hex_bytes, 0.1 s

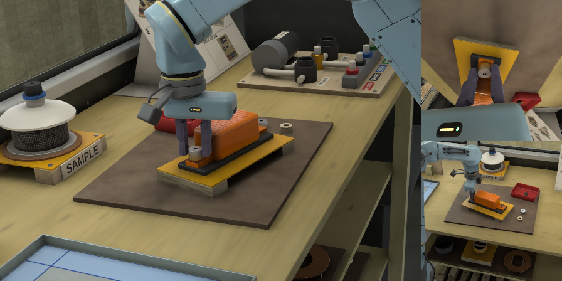R -60 403 966, -1 100 0, -96 0 28, 25. Camera 1331, -2 38 93, 100 6 0

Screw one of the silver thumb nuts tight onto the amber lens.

7E37FF8017FD7FEA5EBD2
